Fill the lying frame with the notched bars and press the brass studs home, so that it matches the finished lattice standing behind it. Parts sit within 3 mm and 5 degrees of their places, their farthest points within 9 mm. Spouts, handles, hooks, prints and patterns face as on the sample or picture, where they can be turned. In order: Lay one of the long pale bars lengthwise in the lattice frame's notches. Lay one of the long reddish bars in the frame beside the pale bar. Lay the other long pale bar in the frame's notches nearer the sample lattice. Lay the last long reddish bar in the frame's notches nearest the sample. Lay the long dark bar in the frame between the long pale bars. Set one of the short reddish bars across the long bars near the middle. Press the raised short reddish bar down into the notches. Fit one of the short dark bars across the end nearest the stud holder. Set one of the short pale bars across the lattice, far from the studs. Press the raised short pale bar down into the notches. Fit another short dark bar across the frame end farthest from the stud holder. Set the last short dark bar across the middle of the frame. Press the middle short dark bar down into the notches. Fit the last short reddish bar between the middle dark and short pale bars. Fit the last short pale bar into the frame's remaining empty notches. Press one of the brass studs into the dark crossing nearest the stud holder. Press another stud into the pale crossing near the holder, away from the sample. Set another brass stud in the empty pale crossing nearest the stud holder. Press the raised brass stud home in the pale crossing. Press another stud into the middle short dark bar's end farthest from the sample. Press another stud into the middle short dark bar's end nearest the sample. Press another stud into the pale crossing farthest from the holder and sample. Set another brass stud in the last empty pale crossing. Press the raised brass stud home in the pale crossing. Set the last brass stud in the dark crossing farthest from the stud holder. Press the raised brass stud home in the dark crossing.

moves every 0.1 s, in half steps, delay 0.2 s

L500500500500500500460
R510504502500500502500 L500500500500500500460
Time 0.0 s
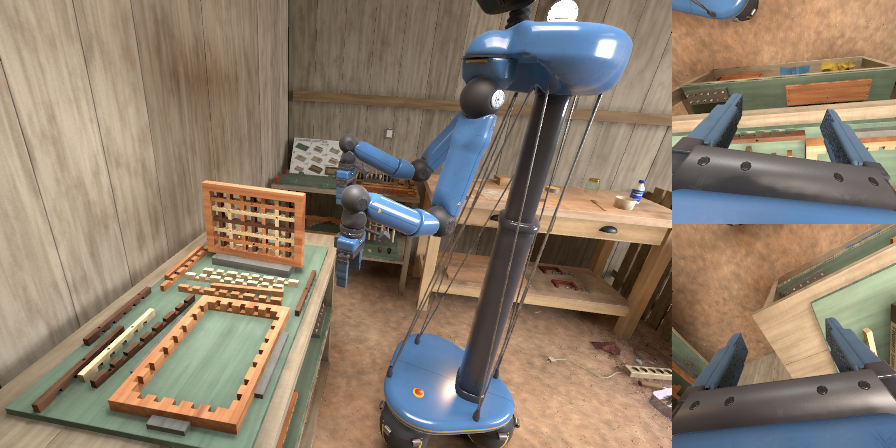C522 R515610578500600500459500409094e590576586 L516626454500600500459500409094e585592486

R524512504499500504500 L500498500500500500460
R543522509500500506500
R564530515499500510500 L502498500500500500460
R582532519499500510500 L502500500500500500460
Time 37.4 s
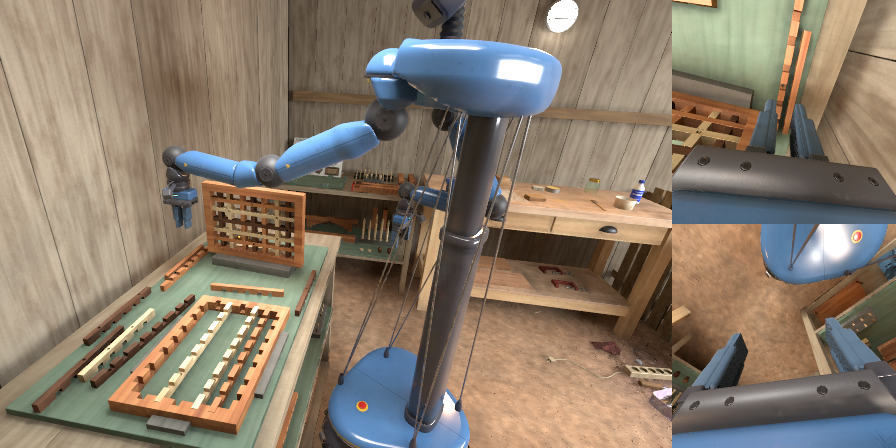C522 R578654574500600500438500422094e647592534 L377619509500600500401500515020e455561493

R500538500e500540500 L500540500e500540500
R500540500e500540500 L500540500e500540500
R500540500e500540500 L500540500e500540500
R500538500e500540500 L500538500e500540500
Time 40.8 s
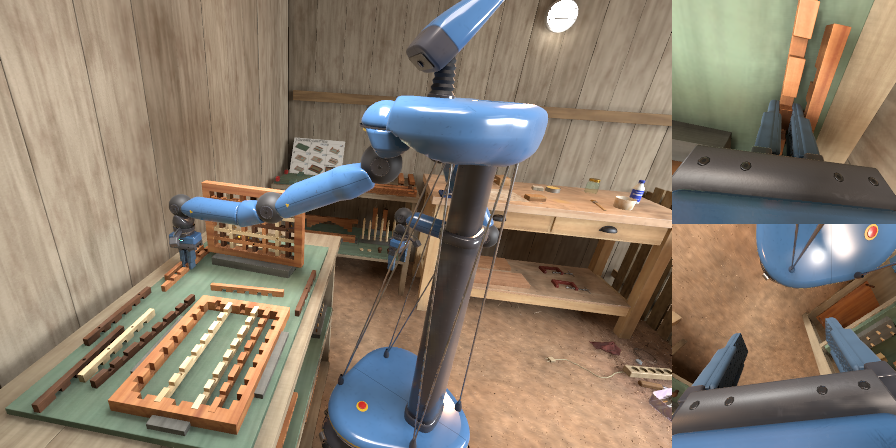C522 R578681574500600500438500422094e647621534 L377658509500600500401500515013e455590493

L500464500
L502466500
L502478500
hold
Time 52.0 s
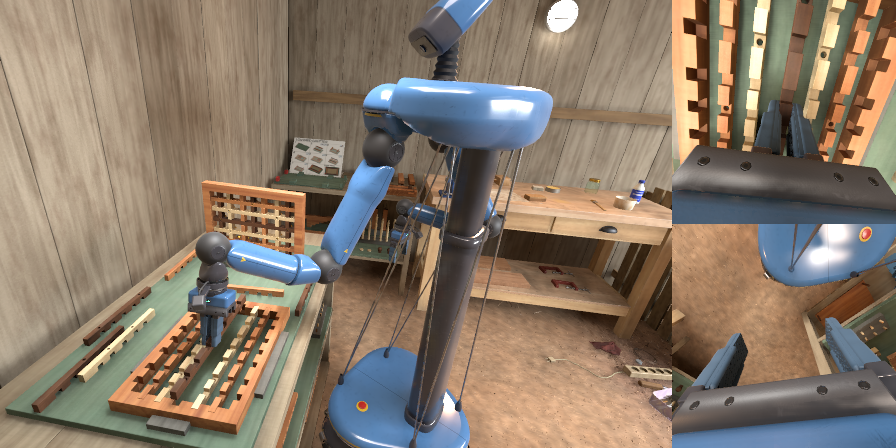C522 R578671574500600500438500422094e647611534 L433646405497598479401500516013e499619455

hold
L500502498496500500500
L498506496494500500500
L498510498
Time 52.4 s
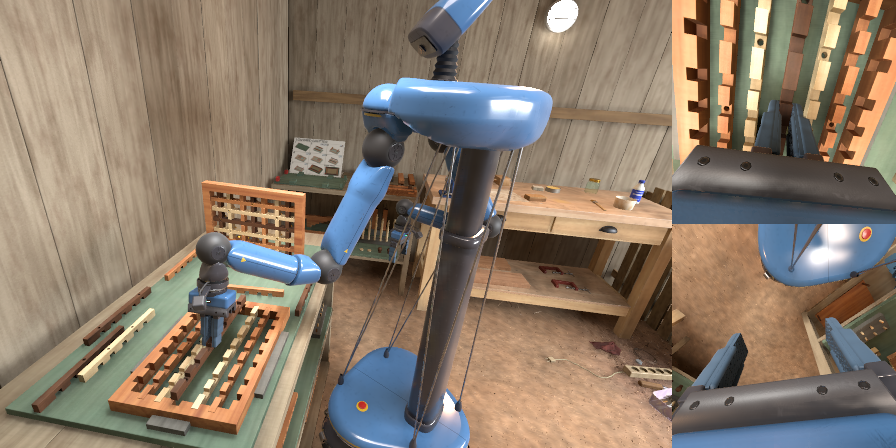C522 R578671574500600500438500422094e647611534 L433647405497598479401500516013e499619456

L500512500498500500500
L502510504
L502510508
L502520506502500500500
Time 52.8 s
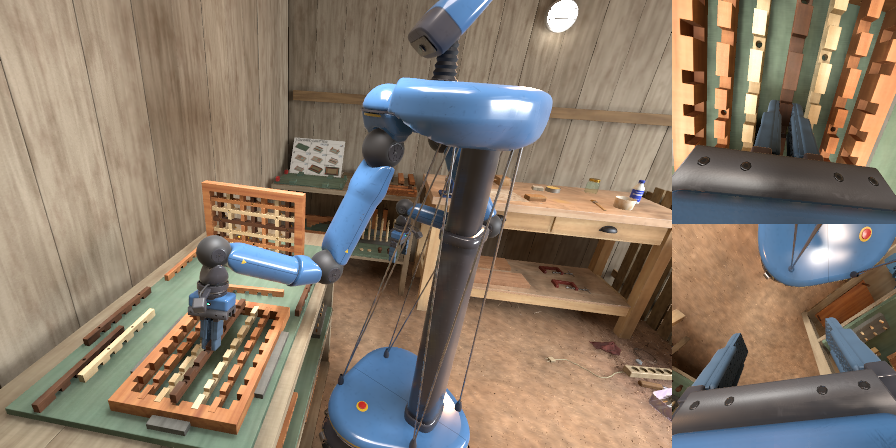C522 R578671574500600500438500422094e647611534 L433649405497597477401501515013e499620456

L500530504504502498500
L500534502504502498500
L500534500
L500528502
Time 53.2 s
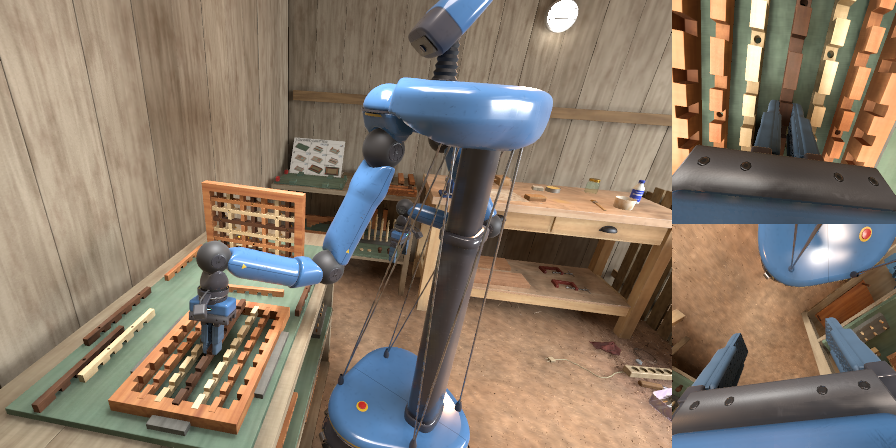C522 R578671574500600500438500422094e647611534 L433653405498598479401501516013e500620456

hold
hold
L500510502504500498511
L500504502
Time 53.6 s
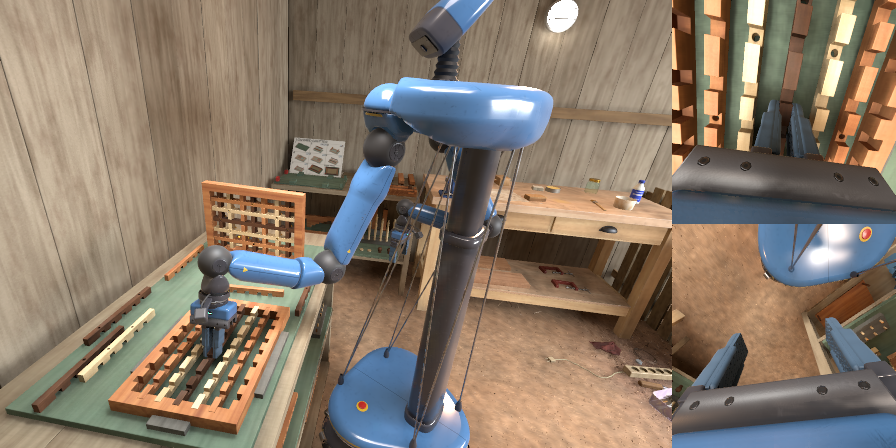C522 R578672574500600500438500422094e647611534 L433655405497597478401501516013e501620457

L500502502
hold
L500502500502500500500
L500496500
